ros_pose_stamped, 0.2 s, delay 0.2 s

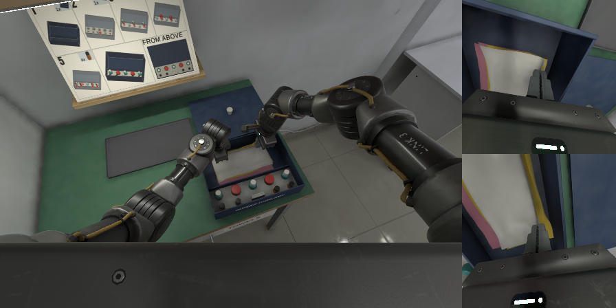R 606 -112 38, 11 14 -98, 94 32 16, 2. L 552 50 38, 16 2 -99, 94 31 16, 2. Base. Head 0 60. Camera 117 0 801, 50 0 -87, 0 -100 0
right_pose: {position: {x: 0.6059, y: -0.1116, z: 0.0379}, orientation: {x: 0.577, y: 0.811, z: 0.092, w: 0.005}}
right_gripper: {position: 0.0020}
left_pose: {position: {x: 0.5523, y: 0.0503, z: 0.0384}, orientation: {x: 0.586, y: 0.806, z: 0.055, w: 0.061}}
left_gripper: {position: 0.0020}
base: {forward: 0.0000, left: 0.0000, turn_left: 0.000}
head: {pan: 0.001, tilt: 1.046}

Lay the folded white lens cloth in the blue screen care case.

right_pose: {position: {x: 0.6099, y: -0.1102, z: 0.0352}, orientation: {x: 0.577, y: 0.811, z: 0.092, w: 0.005}}
right_gripper: {position: 0.0140}
left_pose: {position: {x: 0.5571, y: 0.0515, z: 0.0354}, orientation: {x: 0.586, y: 0.806, z: 0.055, w: 0.061}}
left_gripper: {position: 0.0149}
head: {pan: 0.003, tilt: 1.046}
